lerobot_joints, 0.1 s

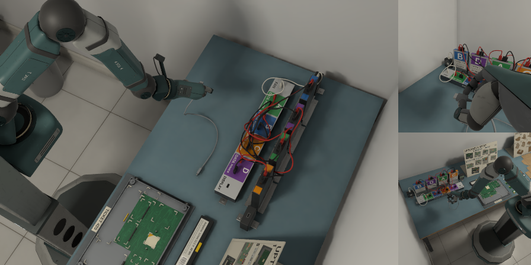R joints 45 43 123 -37 52, 479 -363 180, 60 7 -80, 12 -99 0, 4, tips 18 33 107, 18 59 108, 7 45 63. Torso joints 768. Base. Camera -177 -811 1431, 36 27 -89, 47 -88 -7
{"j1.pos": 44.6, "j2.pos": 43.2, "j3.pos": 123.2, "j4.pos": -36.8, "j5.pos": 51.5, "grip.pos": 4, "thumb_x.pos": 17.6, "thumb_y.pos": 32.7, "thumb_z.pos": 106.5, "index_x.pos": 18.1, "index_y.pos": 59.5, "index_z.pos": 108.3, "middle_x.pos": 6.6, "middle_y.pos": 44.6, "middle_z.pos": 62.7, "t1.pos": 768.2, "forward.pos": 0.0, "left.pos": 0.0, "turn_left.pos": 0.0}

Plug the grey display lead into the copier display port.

{"j1.pos": 45.3, "j2.pos": 43.6, "j3.pos": 117.6, "j4.pos": -31.5, "j5.pos": 51.6, "grip.pos": 0, "thumb_x.pos": 18.2, "thumb_y.pos": 37.5, "thumb_z.pos": 104.4, "index_x.pos": 19.2, "index_y.pos": 52.9, "index_z.pos": 104.3, "middle_x.pos": 6.6, "middle_y.pos": 44.7, "middle_z.pos": 62.7, "t1.pos": 768.2, "forward.pos": 0.0, "left.pos": 0.0, "turn_left.pos": 0.0}
